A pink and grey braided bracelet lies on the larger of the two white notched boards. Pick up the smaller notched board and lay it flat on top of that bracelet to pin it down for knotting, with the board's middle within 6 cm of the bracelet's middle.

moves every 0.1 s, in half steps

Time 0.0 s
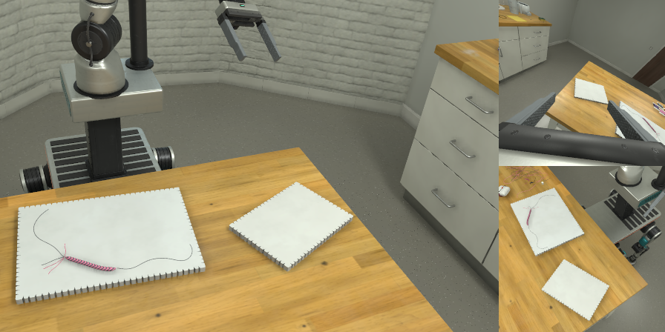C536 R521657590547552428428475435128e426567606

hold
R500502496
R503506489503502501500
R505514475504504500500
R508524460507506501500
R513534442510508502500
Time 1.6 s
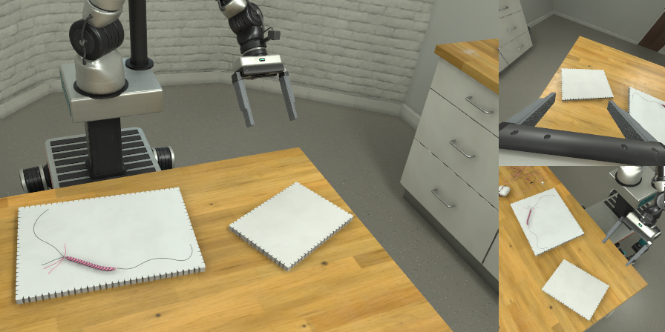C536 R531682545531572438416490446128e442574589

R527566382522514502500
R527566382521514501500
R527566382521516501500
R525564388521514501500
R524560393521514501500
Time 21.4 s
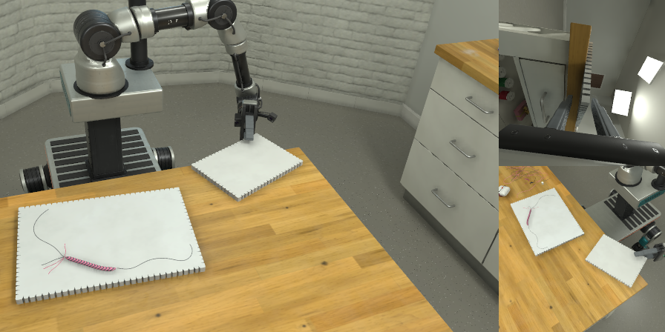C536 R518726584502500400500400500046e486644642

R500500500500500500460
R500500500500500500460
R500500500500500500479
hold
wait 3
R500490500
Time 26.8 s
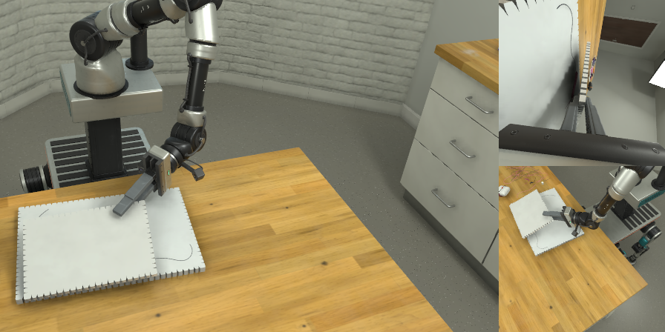C536 R444708476453526415499404471026e477610573

hold
hold
R500500500500500500507
R500498500499500498500
R499496498495502496530
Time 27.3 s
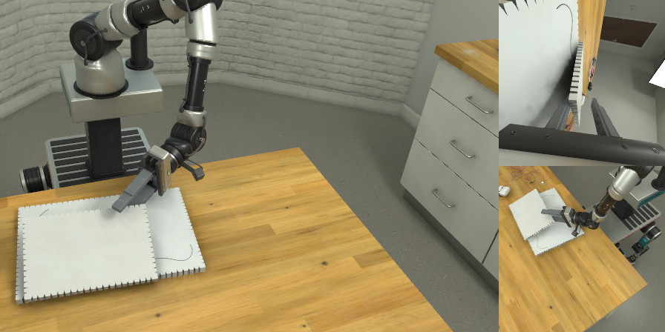C536 R444708476453526415499404471057e477610573

R498492496492502493500
R498492496489502492538
R498490496488502490500
R498490496488504490530
R498490496489504492500
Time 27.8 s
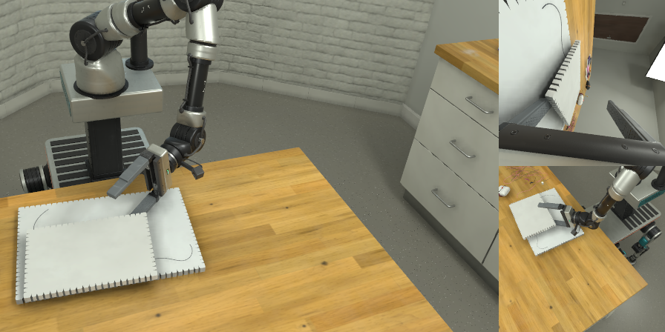C536 R443706475453522415493403479127e478610573

R502494504492502493500
R508496516
R517498534496500497500
R528500551
R535496563502502499500
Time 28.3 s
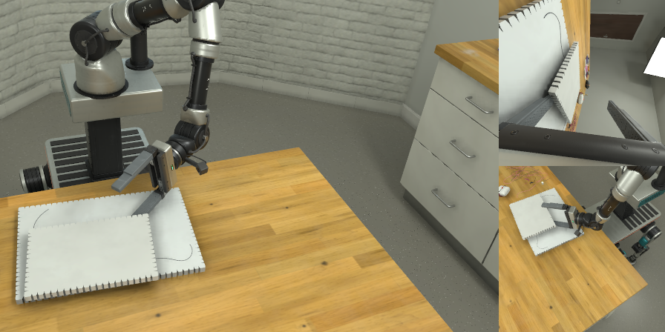C536 R446705480453521414490402482128e479610576

R540488569504502498500
R538470568509502495500
R535446563516500492500
R530424559522500486500
R528410553526500484500
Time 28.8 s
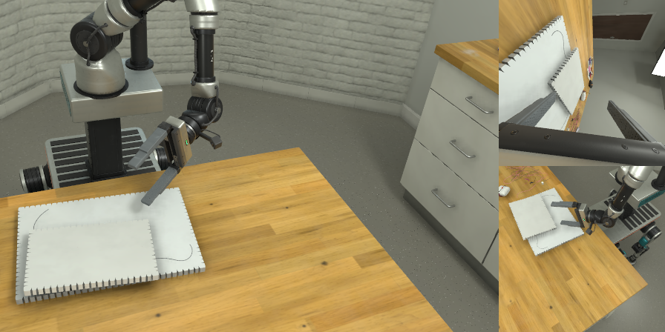C536 R453698492454529416486404475128e472597584

R524414546526500484500
R518430536521500489500
R512452523514502493500
hold
hold
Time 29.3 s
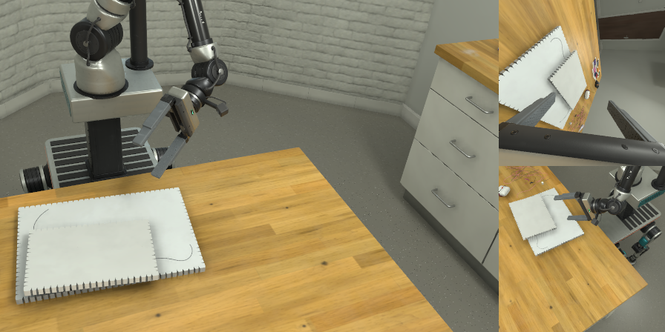C536 R457685499457544421479410462128e453580589

hold
R502498499500500500500
hold
hold
R500500500
hold
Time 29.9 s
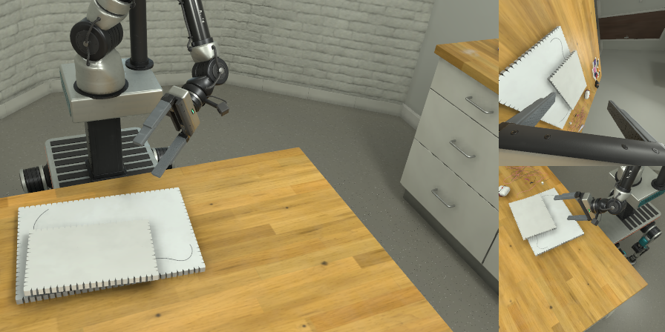C536 R457684499456544421479410462128e453580589

hold
hold
hold
hold
hold
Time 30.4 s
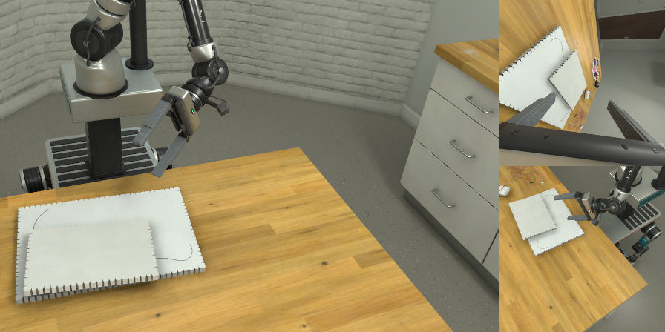C536 R457684499456544421479410462128e453580589

done
